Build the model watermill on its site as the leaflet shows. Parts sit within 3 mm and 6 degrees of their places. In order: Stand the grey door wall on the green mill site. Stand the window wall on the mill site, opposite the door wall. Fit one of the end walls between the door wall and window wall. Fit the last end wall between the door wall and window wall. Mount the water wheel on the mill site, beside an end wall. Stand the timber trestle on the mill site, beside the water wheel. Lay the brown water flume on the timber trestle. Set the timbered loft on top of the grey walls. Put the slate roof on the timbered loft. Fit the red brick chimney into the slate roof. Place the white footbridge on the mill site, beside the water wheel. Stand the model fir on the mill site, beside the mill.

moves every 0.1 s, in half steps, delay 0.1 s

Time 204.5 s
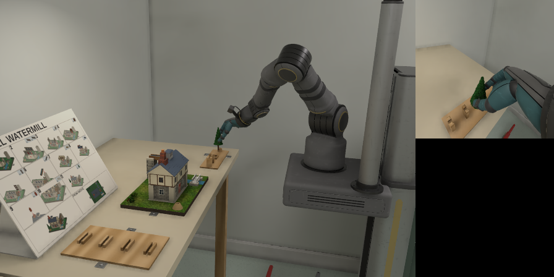C517 R511614620442581492486500599011t513522605i512556606m505537557e563533537

R478480369500512500500
R478482369500512500500
R478486369500514500500
R476486368500514500500
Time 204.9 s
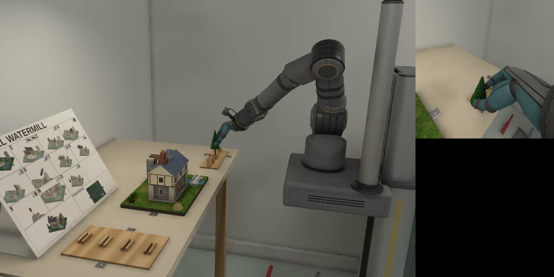C517 R508611597441581497494500600011t513522605i512556606m505537557e583529527

R474488369500514500500e546496499
R473488372500514500500
R471492373498514501500
R469494373497514499500
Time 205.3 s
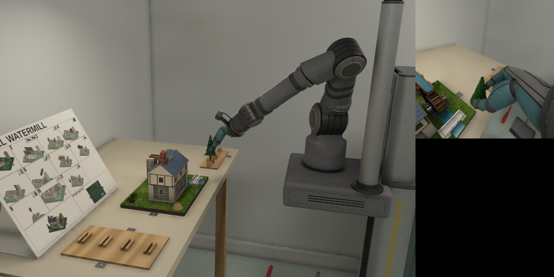C517 R503609574441581503503499600011t513522605i512556606m505537557e593528526

R466496372499514498500
R465498373499514498500
R463504374500514500500
R459510376498514501500
